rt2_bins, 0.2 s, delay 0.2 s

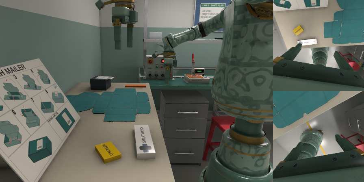R 365 -263 118, 0 9 -100, 7 -99 -9, 110. L 472 140 325, 0 0 -100, 0 -100 0, 110. Base. Camera 221 811 361, 28 -92 -28, -96 -29 1

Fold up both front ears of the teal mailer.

0 128 128 128 128 128 128 0 128 128 128 128 128 128 0 147 99 138
